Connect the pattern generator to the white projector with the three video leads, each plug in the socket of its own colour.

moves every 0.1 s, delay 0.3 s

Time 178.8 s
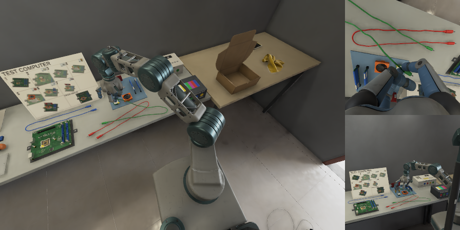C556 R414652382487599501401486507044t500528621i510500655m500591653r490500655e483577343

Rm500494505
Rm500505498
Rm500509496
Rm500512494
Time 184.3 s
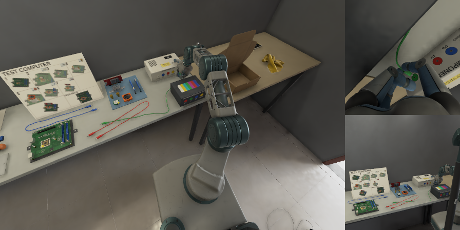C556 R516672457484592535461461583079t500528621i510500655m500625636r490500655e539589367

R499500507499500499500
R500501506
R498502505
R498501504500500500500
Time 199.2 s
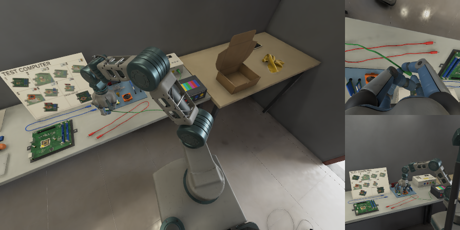C556 R411652361486599502402486516000t500528621i510500655m500547658r489500655e481563330

Rm500519497
Rm500519495
Rm500519494
Rm500519493
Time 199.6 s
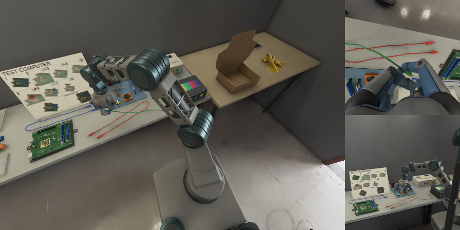C556 R411652361486599502402486516025t500528621i510500655m500571658r489500655e481563330

Rm500514495
Rm500511496
hold
Rm500494505
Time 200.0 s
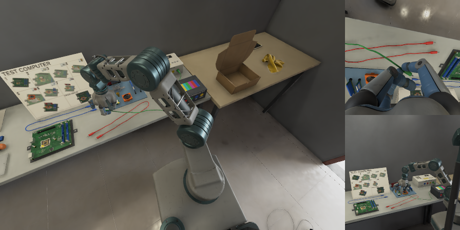C556 R411652361486599502402486516047t500528621i510500655m500594652r489500655e481563330

Rm500505498
Rm500509496
Rm500512494
Rm500509495
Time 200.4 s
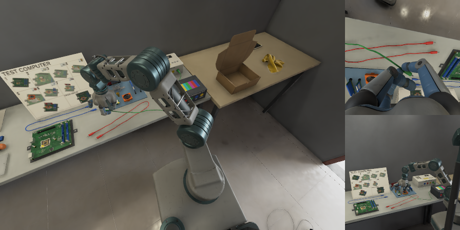C556 R411652361486599502402486516056t500528621i510500655m500603649r489500655e481563330

Rm500507496
Rm500507496
Rm500506496
hold
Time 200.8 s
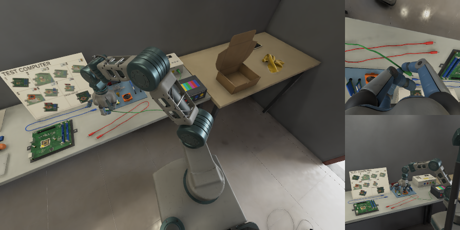C556 R411652361486599502402486516066t500528621i510500655m500612645r489500655e481563330

hold
R511499501500503501500
R524499503501506502500
R539498505501509503500
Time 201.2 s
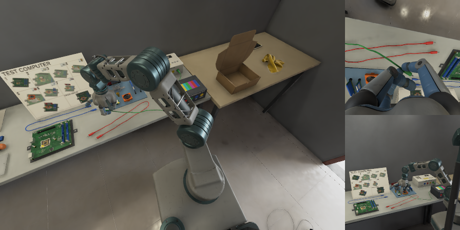C556 R411652361486599502402486516072t500528621i510500655m500619641r489500655e481563330

R548497506500511503500
R553497507500512503500e548486495
R554497507501512503500e548488493
R555498506501512503500
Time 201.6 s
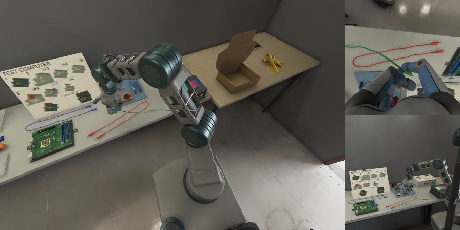C556 R422652362483598505405482525072t500528621i510500655m500619641r489500655e489559329

R553498506501512502500
R553498506501512502500
R553498507501512503500
R554500507502512503500
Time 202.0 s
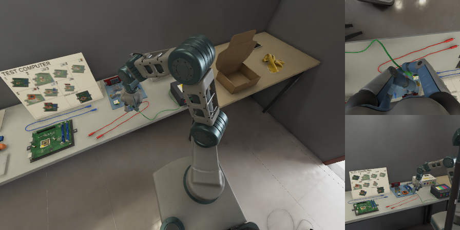C556 R445651365479597510412477541072t500528621i510500655m500619641r489500655e509552325

R554503507502512502500
R553506506501512502500
R552508506501512502500
R552511507502513502500
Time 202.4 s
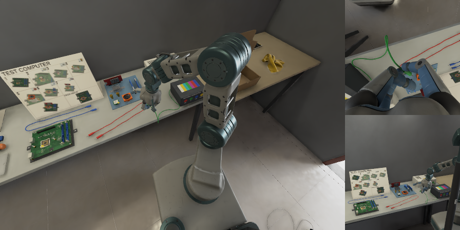C556 R468650367477596516422472556072t500528621i510500655m500619641r489500655e527549319

R552513507503512501500
R552513506503512501500e526501491
R552512506502512502500e527502492
R552512505502512502500e525503492
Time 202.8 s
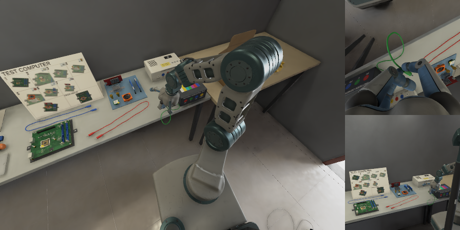C556 R490654370478595523434468568072t500528621i510500655m500619641r489500655e540547313

R550513506503512502500e522504492
R550515508503511502500e518505496
R549516510503511501500e514507501
R542517514502509501500e511508508
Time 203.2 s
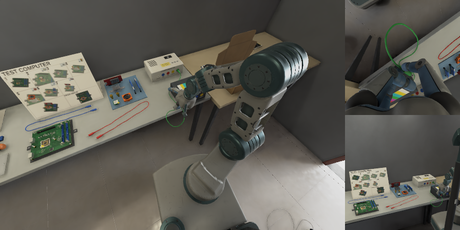C556 R512660372480593530448464577072t500528621i510500655m500619641r489500655e551548309

R533517515502506501500e508509514
R521516515501503500500
R512512513
R505506507
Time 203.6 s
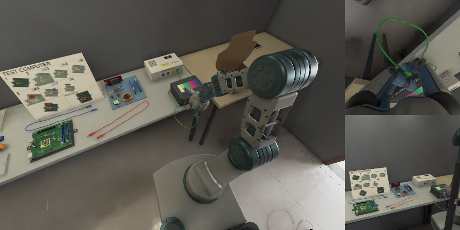C556 R531667377482592536460460582072t500528621i510500655m500619641r489500655e557551310

R501502503
hold
hold
hold
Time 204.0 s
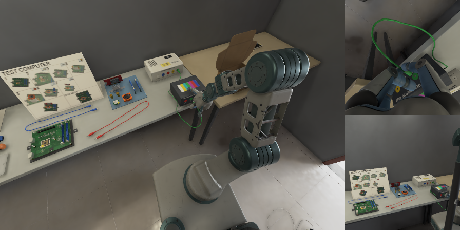C556 R536671381483591537461460583072t500528621i510500655m500619641r489500655e558554315

hold
hold
hold
hold
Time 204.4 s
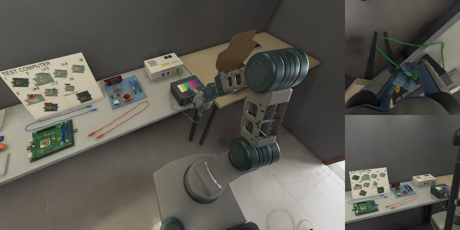C556 R536671381483591537461459583072t500528621i510500655m500619641r489500655e558554316

hold
hold
R499500502499501500500
R498500505498501500500
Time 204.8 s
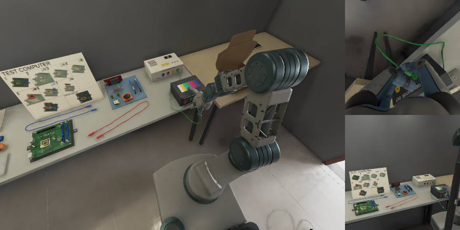C556 R536671381483591537461459583072t500528621i510500655m500619641r489500655e558554316

R497500507497501499500
R497500508497500498500
R497501507
R499501507
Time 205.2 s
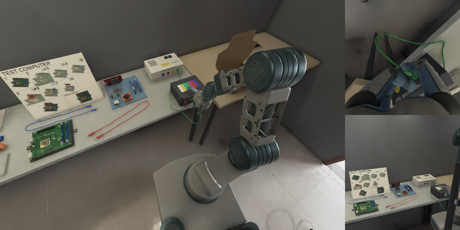C556 R536671383484592535462461584072t500528621i510500655m500619641r489500655e558554316

R500502505
R499501504
R498500504
R498499504
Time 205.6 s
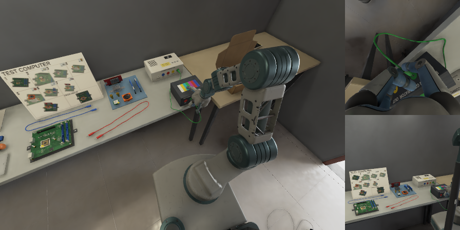C556 R535672386485593533461464585072t500528621i510500655m500619641r489500655e556555320

hold
R499498501
R499497502
R499497502
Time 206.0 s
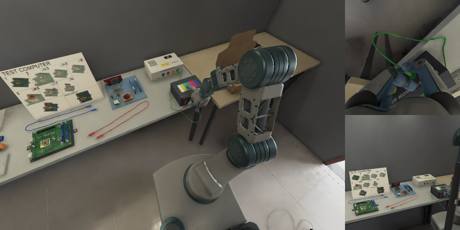C556 R534672387485593533461464585072t500528621i510500655m500619641r489500655e556555321

hold
hold
hold
hold
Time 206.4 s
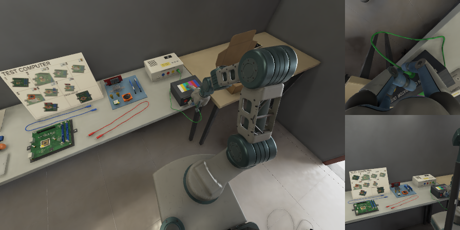C556 R534671387485593533461464585072t500528621i510500655m500619641r489500655e556555321

R498500503
R498500505
R497500505
R497499505
R497499507
R496500508
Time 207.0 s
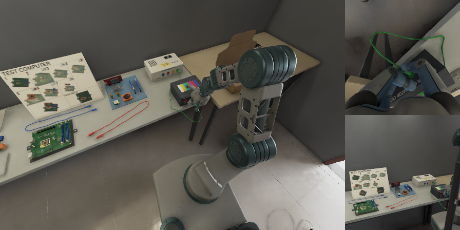C556 R534671388485593533461464585072t500528621i510500655m500619641r489500655e556555321

R496500508
R496499508
Rm500505496
hold
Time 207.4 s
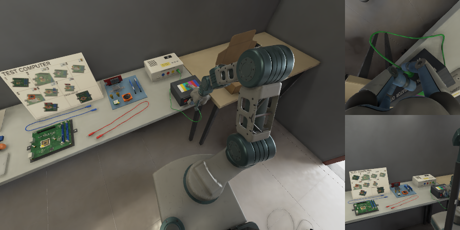C556 R533671389485593533461464585072t500528621i510500655m500619641r489500655e555556323

Rm500505496
Rm500505496
hold
R498500504
R499500501
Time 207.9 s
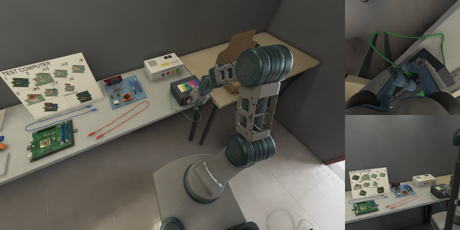C556 R533671390486594532461465585075t500528621i510500655m500622639r489500655e555556323

R500500500
R500500499
R500500499
hold
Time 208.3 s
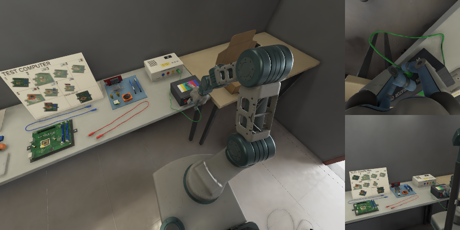C556 R533671390485593533461464585078t500528621i510500655m500625637r489500655e555556323

hold
R501500499
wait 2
Ri508500500r492500500
hold
Ri508500500r492500500
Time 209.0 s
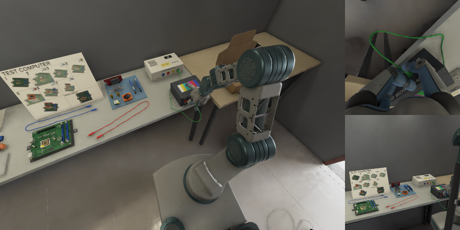C556 R533671389485593534461463585078t500528621i510500655m500625637r490500655e555555322

R500500499i508500501m500501499r493500501
Ri503500502r498500502
Ri500500502r500500502
Ri498500502r502500502
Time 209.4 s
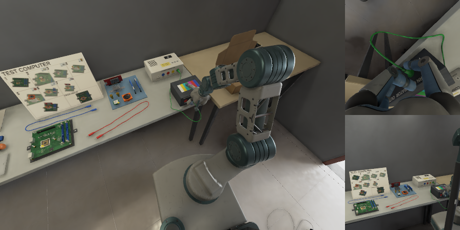C556 R533671389485593533461464585078t500528621i517500655m500625637r482500655e555555322

hold
hold
hold
R499490499500499500500
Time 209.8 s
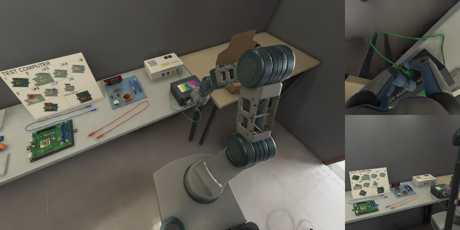C556 R533671389485593533461464585078t500528621i519500657m500625637r481500657e555555322

R496480498499497500500
R491475493498493499500
R485475489497488498500
R482479486496485498500
R482484486496484498500
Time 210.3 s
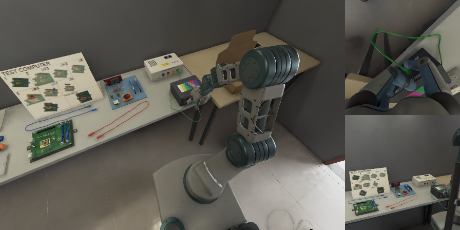C556 R533667388485593533460464584078t500528621i518500657m500625637r482500657e556554319

R483489487497484498500
R482491487497484497500
R482492486497485497500
R482492486497485497500
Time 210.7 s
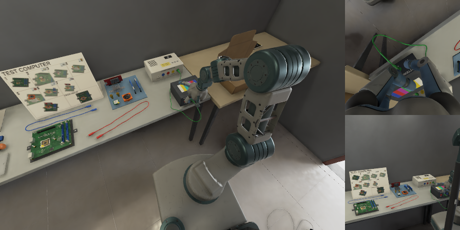C556 R526658383482595525443469576078t500528621i518500657m500625637r482500657e556551313

R484493488497486497500
R486494489497488498500
R489496492498491498500
R493497495499494499500
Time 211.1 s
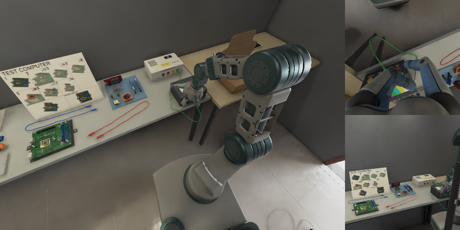C556 R518654377481597517426475562078t500528621i518500657m500625637r482500657e554550312

R496498498
R499499499
hold
hold
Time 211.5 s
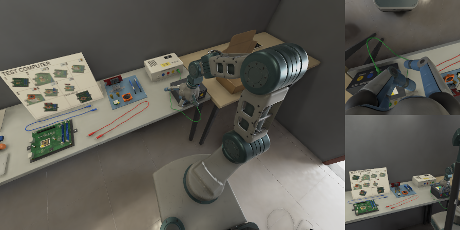C556 R514652373482598511417478551078t500528621i518500657m500625637r482500657e553550312

Rm500494505
Rm500484512
Rm500483512
Rm500483511
Rm500482510
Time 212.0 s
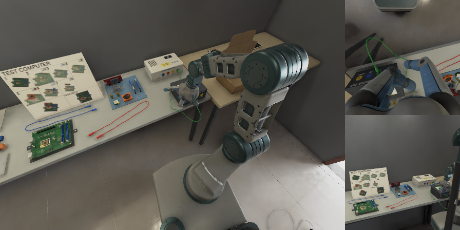C556 R513652373481598511417478551077t500528621i518500657m500624637r482500657e553550312

Rm500481509
Rm500481508
Rm500481506
Rm500480505
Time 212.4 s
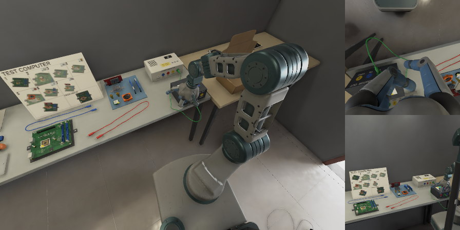C556 R513652373481598511417478551057t500528621i518500657m500604652r482500657e553550312

Rm500480504
Rm500483502
Rm500487501
R498500500500499499500m500490500
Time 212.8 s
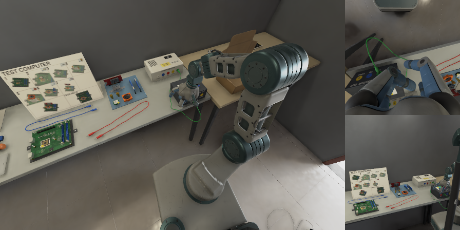C556 R513652373481598511417478551034t500528621i518500657m500580660r482500657e553550312

R489500497500497499500m500491499
R478499494499494499500m500493499
R464498491499490498500m500493498
R454498489499488497500m500493498
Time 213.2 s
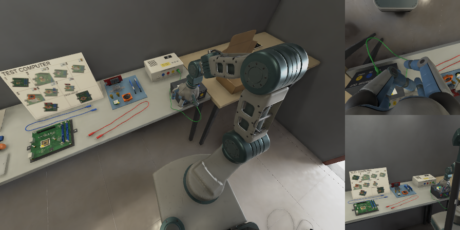C556 R513652373482598511416479551016t500528621i518500657m500562662r482500657e552550312

R449498487498487496500m500494498
R448498486498486496500m500494498
R449498487499486497500m500494497
R449498487500486497500m500495498e469507511
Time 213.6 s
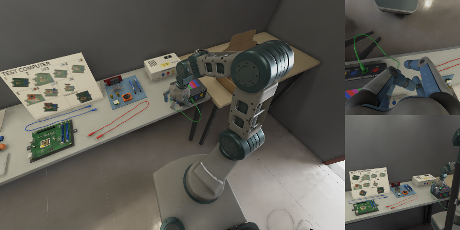C556 R499651370483598508410482540007t500528621i518500657m500553661r482500657e546550315

R449498486500486497500e468510510
R449498486499486497500
R448499486499486497500
R448500487500487497500
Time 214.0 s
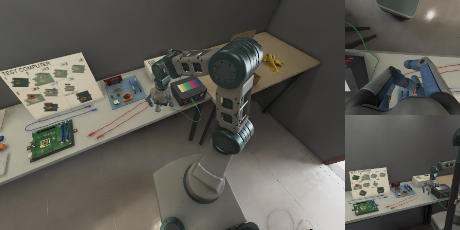C556 R477651364488599503403488521000t500528621i518500657m500546658r482500657e533552320

R449501486500487497500
R450503486500486497500
R449506487501486497500
R449507487501487497500
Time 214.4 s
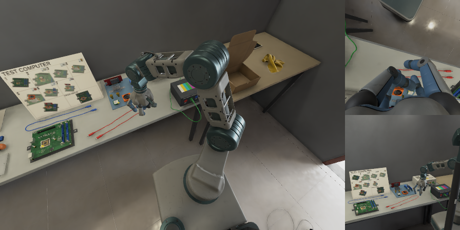C556 R456650358493600500400493501000t500528621i518500657m500545658r482500657e517556325

R449508486501487497500
R450509487501486497500
R450509487502486497500
R450509486502487498500
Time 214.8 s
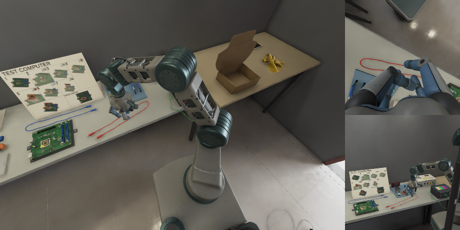C556 R434652353498600499402498480000t500528621i518500657m500545657r482500657e497562327

R449509486502487498500
R450509487502487498500
R450512486502487498500e451529487
R453516487502487498500
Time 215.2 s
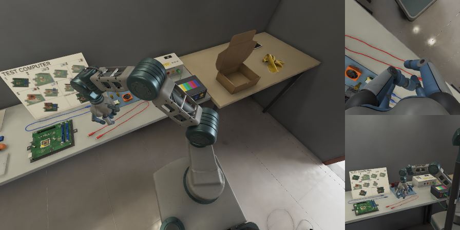C556 R412656347503600500408503461000t500528621i518500657m500545657r482500657e476570326

R463522490502490498500
R474527493502493499500
R487525497502496500500
R496519500
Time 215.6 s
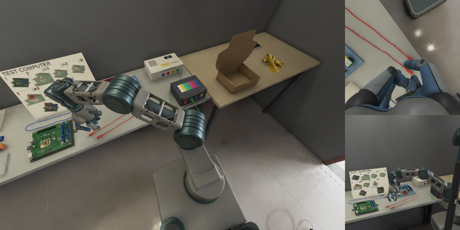C556 R392661342507600503417507444000t500528621i518500657m500545657r482500657e455582321

R499510500
hold
R500501500
R501500500
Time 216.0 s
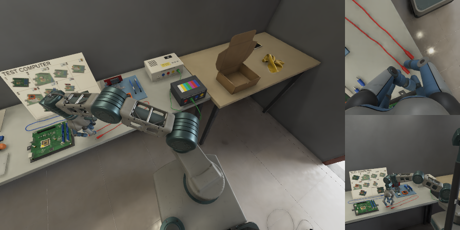C556 R384671341508600505421510439000t500528621i518500657m500545657r482500657e446589318

hold
hold
R497502501
R495505503
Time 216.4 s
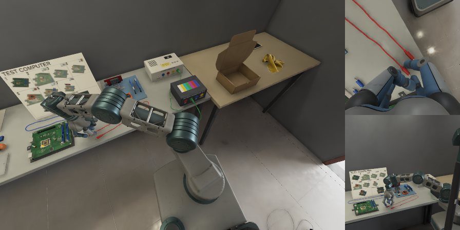C556 R384672340508600506421510439000t500528621i518500657m500545657r482500657e446590318

R493506503
R493506503
R495507501
R497509501
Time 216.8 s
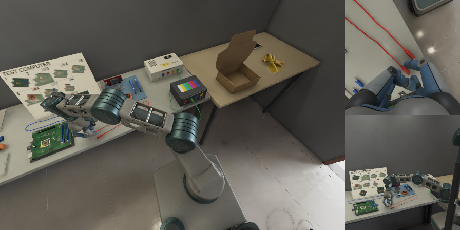C556 R383673341508600506421510439000t500528621i518500657m500545657r482500657e445591318

R499508501
R500506500
R500503500
hold
